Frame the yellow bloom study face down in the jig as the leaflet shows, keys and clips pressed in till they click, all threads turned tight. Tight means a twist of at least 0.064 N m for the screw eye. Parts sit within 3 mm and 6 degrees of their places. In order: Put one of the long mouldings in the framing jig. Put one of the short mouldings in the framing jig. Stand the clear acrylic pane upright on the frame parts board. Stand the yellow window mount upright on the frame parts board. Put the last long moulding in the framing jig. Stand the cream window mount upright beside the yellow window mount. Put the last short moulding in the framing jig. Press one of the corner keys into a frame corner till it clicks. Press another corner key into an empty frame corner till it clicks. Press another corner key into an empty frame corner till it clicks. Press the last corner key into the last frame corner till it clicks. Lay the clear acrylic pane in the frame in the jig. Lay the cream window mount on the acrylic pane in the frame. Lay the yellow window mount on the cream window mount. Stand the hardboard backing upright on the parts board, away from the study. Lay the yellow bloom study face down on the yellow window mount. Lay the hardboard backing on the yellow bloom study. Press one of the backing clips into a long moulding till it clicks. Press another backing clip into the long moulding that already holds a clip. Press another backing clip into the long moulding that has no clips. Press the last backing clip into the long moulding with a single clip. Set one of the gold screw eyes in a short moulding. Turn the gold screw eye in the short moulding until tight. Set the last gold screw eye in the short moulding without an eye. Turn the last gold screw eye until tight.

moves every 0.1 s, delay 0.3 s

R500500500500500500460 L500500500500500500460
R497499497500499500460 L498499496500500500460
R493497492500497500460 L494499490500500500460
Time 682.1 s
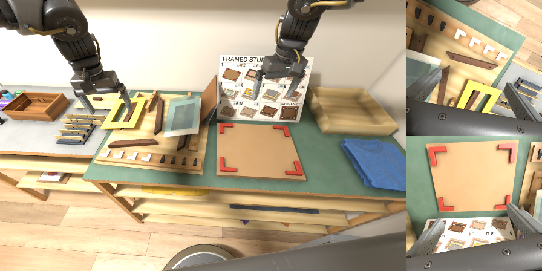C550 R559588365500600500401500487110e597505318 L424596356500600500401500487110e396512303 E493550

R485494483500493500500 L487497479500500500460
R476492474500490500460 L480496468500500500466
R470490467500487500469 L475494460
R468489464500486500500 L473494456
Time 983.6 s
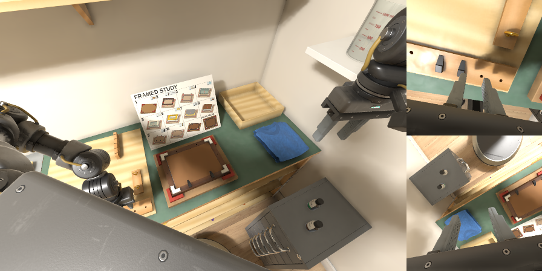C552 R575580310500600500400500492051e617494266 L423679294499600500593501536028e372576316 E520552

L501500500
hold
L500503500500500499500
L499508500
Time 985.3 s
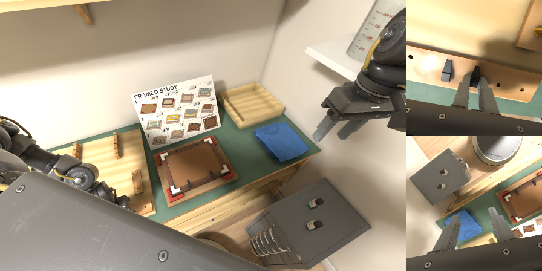C552 R575580309500600500400500492051e617494266 L419688291500600500594500535014e369579311 E520552

hold
L500495500
L501490501
L504483504500503499500
L508480509500509497500
L514481517499518495500
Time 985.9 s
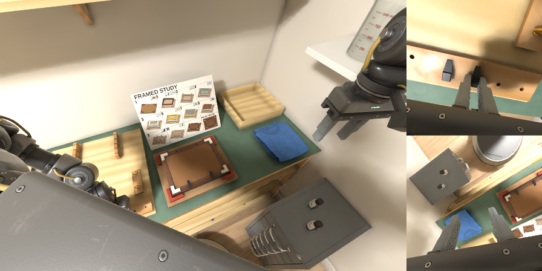C552 R575580309500600500400500492051e617494266 L419686291500600500594500535013e369579311 E520552

L521485526499527493500
L526488532498533491500
L528490534497535491500e511491519
L529492535497536491500e516493523
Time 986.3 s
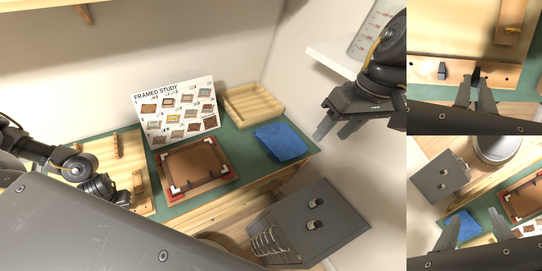C552 R575580310500600500400500492051e617494266 L423679296505600499598495518013e367574311 E520552

L530493535497537491500e522496526
L531495535497537492500e527499528
L531496536497537492500e534500531
L531498536498537493500
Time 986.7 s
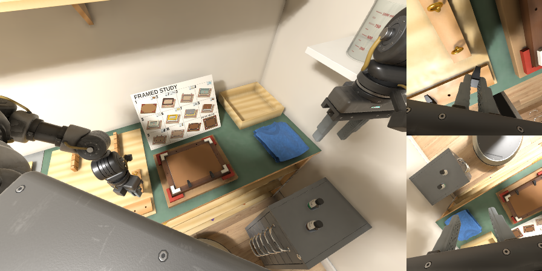C552 R575580309500600500400500492051e617494266 L435675310516598490593482469013e372571318 E520552

L531499536499537494500
L532499536500537495500
L531499536501537496500
L531498536503537496500
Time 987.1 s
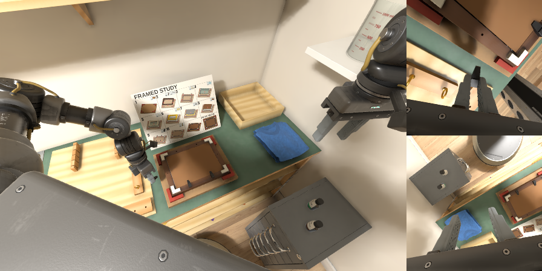C552 R575580309500600500400500492051e617494266 L447674324518596477563471428013e384571330 E520552

L531499535504538496500e553491524
L530500535506538496500
L531500536507538496500
L530500536508537496500
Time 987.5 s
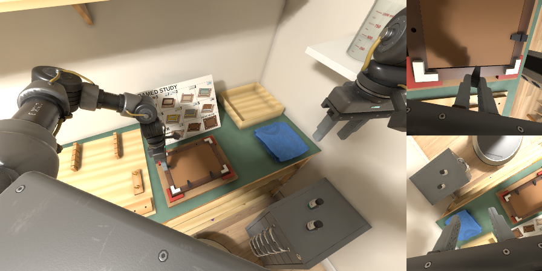C552 R575580309500600500400500492051e617494266 L460673339510595472517470406013e404571342 E520552

L530500536509537496500
L530501536510537497500
L531501536510536497500
L531501536511536496500
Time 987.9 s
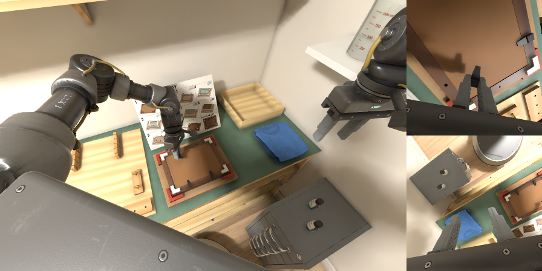C552 R575580309500600500400500492051e617493266 L472673354502597478465480409013e425567349 E520552

L530502534510535496500
L526507528509531497500
L520511521507523498500
L510509512505513499500
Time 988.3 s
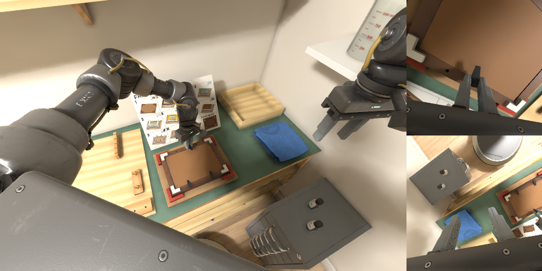C552 R575580309500600500400500492051e617493266 L484674368499600491424493436013e443565351 E520552

hold
L500500500
hold
hold
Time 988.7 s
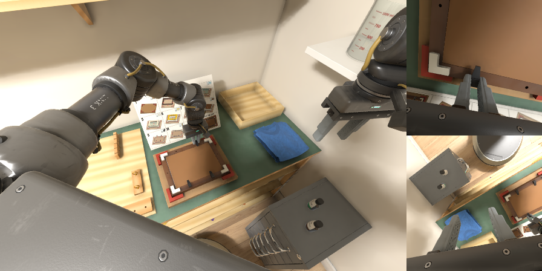C552 R575580309500600500400500492051e617493266 L491677376499600500409499459013e453566350 E520552

L500501499
L500503498
L500505498
L500505499
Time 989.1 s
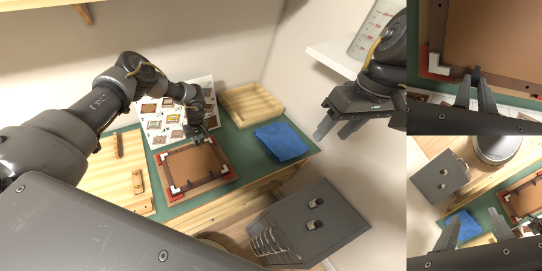C552 R575580310500600500400500492051e617493266 L492677376500600500409500459013e453566350 E520552

L500504499
L500504499
L499504499
L499505499
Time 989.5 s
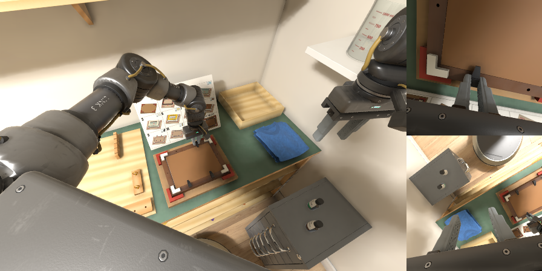C552 R575580309500600500400500492051e617493266 L492679375500600500409500459013e454567350 E520552

L499506499
L499508499
L499509499499500500500
L499510499
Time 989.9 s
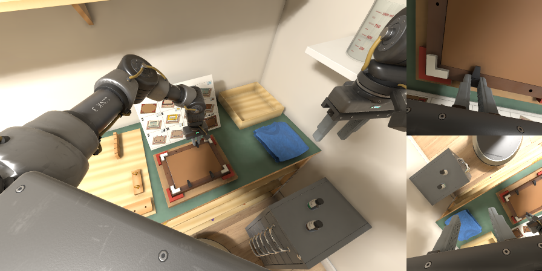C552 R575580310500600500400500492051e617494266 L492680376500600501409500459013e454568350 E520552

L499512499
L499511499
L499513499
L500501501
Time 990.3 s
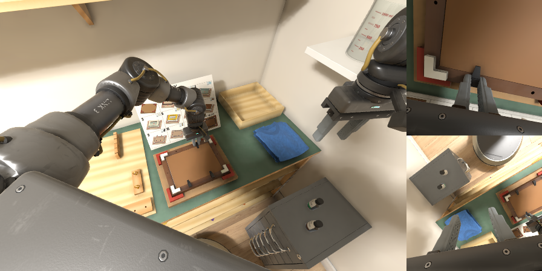C552 R575580310500600500400500492051e617494266 L492681376500600500409500459013e454570349 E520552

hold
hold
hold
hold
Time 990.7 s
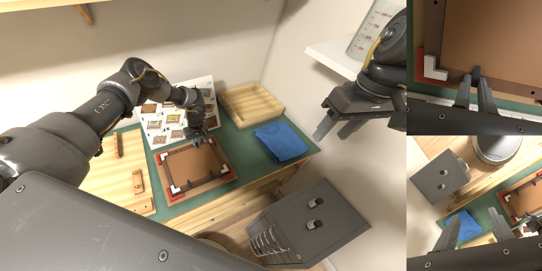C552 R575580310500600500400500492051e617494266 L492681376500600500409500459013e455570349 E520552

hold
L500501501500500500510
L500501501500500500508
hold
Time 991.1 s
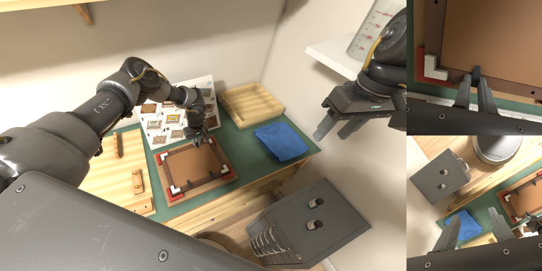C552 R575580310500600500400500492051e617494266 L492681376500600500409500459013e455570349 E520552

hold
hold
hold
L500497500
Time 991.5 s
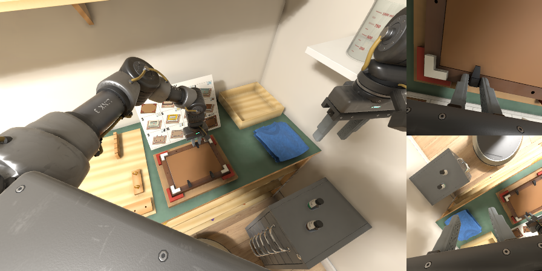C552 R575580310500600500400500492051e617494266 L492681376500600500409500459021e455570349 E520552

L499492500
L496483496500497500500
L491478490500494500500
L482479480500486500500
L473484472500478500507
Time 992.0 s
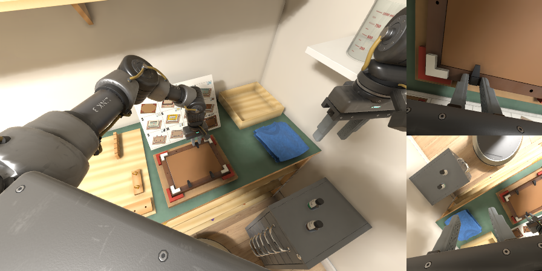C552 R575580309500600500400500492051e617493266 L492679376500600500409500459021e454568349 E520552

L468490466500471500500
L467495466500467500500
L467499466499464500500
L468500466499463500500
